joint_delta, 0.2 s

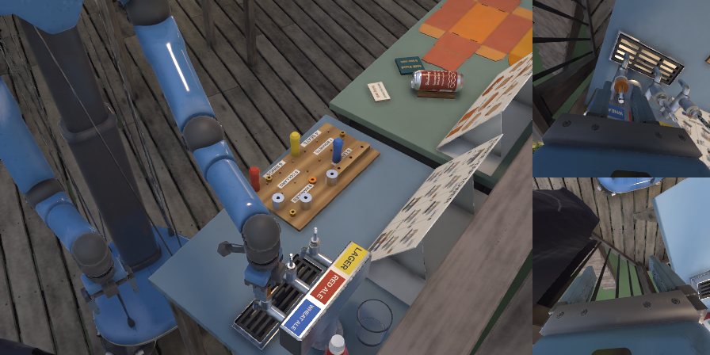R joints -7 9 104 0 -113 7, 478 -165 150, 0 0 -100, 0 100 0, 94. L joints -7 57 41 0 -98 38, 720 138 256, 0 0 -100, -51 86 0, 36. Torso joints 833. Base. Camera 1244 -154 1341, -56 33 -76, 54 84 -4

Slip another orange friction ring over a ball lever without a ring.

L502508548500443498500 B500500500
